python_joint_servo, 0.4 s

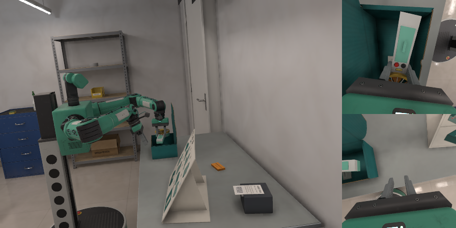R joints 115 70 -104 134 81 -85 72, 480 -313 161, 37 -7 -93, -14 -99 1, 30. L joints 96 8 -92 79 97 -90 -33, 605 -62 114, -1 0 -100, -97 25 1, 40. Torso joints 504. Base. Camera 404 -1890 647, 15 97 -21, 98 -17 -9
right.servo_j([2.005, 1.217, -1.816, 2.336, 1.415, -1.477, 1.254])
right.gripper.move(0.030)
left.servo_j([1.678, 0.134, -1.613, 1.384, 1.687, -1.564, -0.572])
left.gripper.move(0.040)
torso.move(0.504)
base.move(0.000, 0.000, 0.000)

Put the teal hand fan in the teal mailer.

right.servo_j([2.009, 1.217, -1.814, 2.335, 1.422, -1.480, 1.252])
left.servo_j([1.612, 0.122, -1.675, 1.361, 1.636, -1.485, -0.588])
left.gripper.move(0.030)
torso.move(0.501)
